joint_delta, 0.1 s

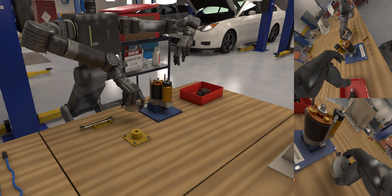R joints 96 40 -120 117 -142 52 -96, 450 -114 886, 1 0 -100, 95 30 1, 72, tips 15 4 125, 24 90 126, 6 91 125, -10 42 56, -22 42 51. L joints 82 60 -74 96 112 -72 -45, 460 240 1032, 0 0 -100, -21 98 0, 66, tips 15 -6 124, 24 -87 125, 6 -87 126, -10 -40 66, -21 -39 60. Torso joints 323. Base. Camera 1147 -740 1312, -64 66 -39, 72 69 -2

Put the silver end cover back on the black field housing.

R563511509526576513468485t502530498i499485500m499486499r500500500l500500500 L505501495500503502499501t500500500i500500500m500500500r500500500l500500500 B500500500
